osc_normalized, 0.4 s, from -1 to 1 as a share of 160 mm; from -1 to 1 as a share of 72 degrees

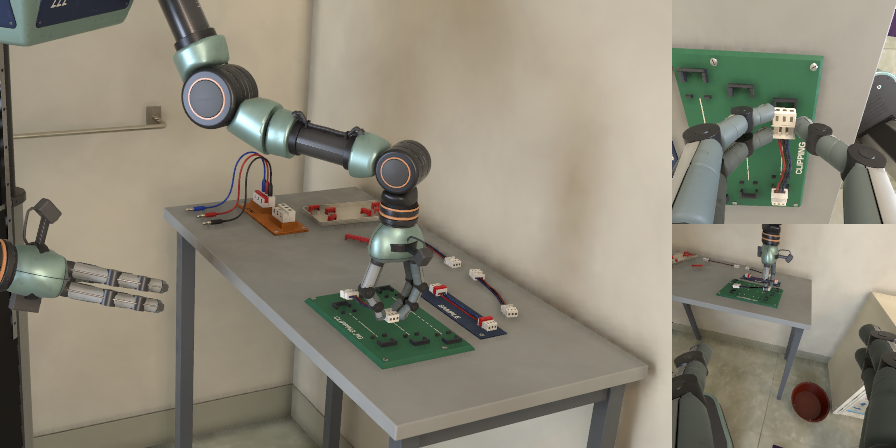R 315 -237 229, 56 76 -33, 83 -52 20, 126, tips 0 -75 146, 12 74 147, -12 74 147. L 539 185 68, 0 0 -100, -67 -74 0, 16, tips 0 17 146, 12 -16 146, -12 -17 146. Base. Camera 906 -1225 736, -29 89 -34, 94 33 6

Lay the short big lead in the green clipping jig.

[-0.002, 0.001, 0.000, 0.000, 0.000, 0.000, -1.00, 0.000, 0.000, 0.000, 0.000, 0.000, 0.000, 0.000, 0.000, 0.000, -0.005, 0.003, -0.023, 0.000, 0.000, 0.000, 0.98, 0.000, 0.000, 0.000, 0.000, 0.000, 0.000, 0.000, 0.000, 0.000, 0.000, 0.000, 0.000]
